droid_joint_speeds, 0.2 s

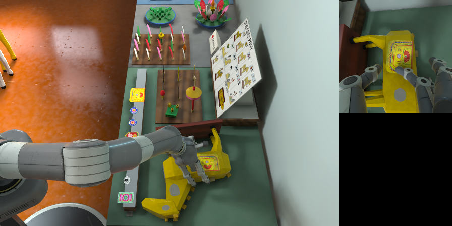R joints 52 62 48 104 -109 29 172, 711 -147 110, 50 -1 -87, -41 -88 -23, 34, tips 0 -48 176, 30 94 176, 0 9 176, -30 94 177. Torso joints 792. Base. Camera 279 -698 1266, 31 55 -78, 87 -50 -1

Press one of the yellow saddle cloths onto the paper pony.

[0.06, 0.10, 0.10, -0.01, -0.11, 0.11, -0.04, 0.74, 0.000, 0.000, 0.000, 0.000, 0.000, 0.000, 0.000, 0.000, 0.000, 0.000, 0.000, 0.000, 0.004, 0.000, 0.000, 0.00]
